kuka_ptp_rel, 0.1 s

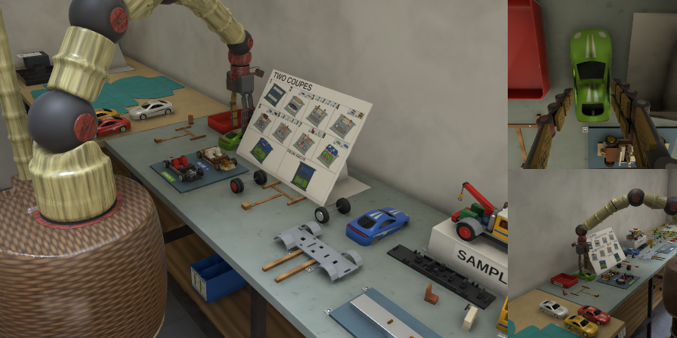R joints -27 36 29 61 0 54 -156, 673 325 73, 0 0 -100, 6 -100 1, 60. Torso joints 190. Base. Camera -147 -896 647, 52 72 -46, 81 -58 1

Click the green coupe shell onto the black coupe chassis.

PTP_REL {A1 -0.02, A2 0.23, A3 0.13, A4 -0.03, A5 0.00, A6 -0.32, A7 0.02}
